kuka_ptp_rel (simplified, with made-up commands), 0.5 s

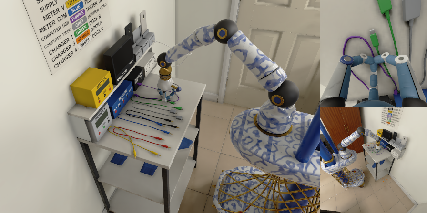R joints 21 52 20 82 -20 49 -35, 601 -81 821, 1 0 -100, 76 65 0, 0, tips 0 -6 133, 8 4 134, -6 4 134. Torso joints 513. Base. Camera 180 912 1749, 31 -67 -67, -92 -38 -4

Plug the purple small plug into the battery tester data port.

PTP_REL {A1 0.28, A2 -1.71, A3 0.46, A4 -0.03, A5 0.56, A6 1.72, A7 -0.37}
